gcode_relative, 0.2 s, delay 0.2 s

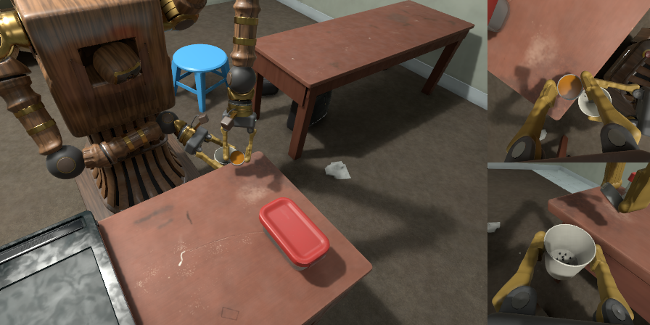R 358 207 -20, 77 53 -35, 56 -83 -1, 73. L 435 201 61, 30 -23 -93, -65 -76 -3, 42. Camera 930 -143 660, -56 41 -72, 56 83 5

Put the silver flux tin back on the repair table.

T1 G91 G1 X0.0 Y0.0 Z0.0 A0.0 B0.0 C0.0 S63.4
T2 G91 G1 X9.6 Y-8.9 Z-1.2 A-1.6 B-3.2 C6.8 S35.8
